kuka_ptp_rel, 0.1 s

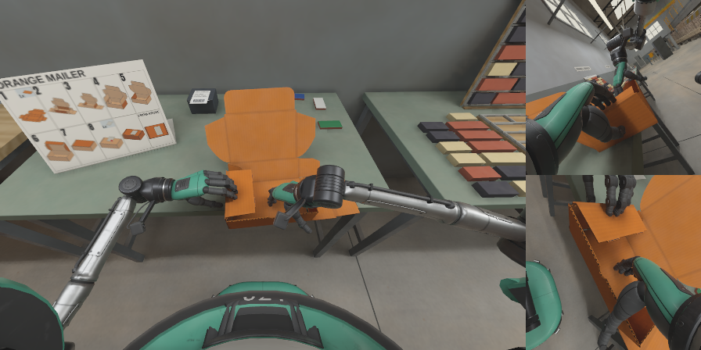R joints 51 52 -75 132 40 -70 40, 331 -63 865, -13 -10 -99, 77 62 -17, 96, tips 7 -35 108, 21 104 124, 4 104 124, -12 107 121, -29 104 102. L joints -4 28 -1 108 108 -76 -81, 357 106 903, 8 -71 -70, -7 70 -71, 53, tips 15 -14 124, 21 -81 126, 4 -83 126, -12 -80 122, -28 -82 109. Torso joints 291. Base. Head 0 48. Camera 109 0 1339, 61 0 -79, 0 -100 0

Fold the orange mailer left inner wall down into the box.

R: GRIP(95.8)
L: GRIP(38.2)
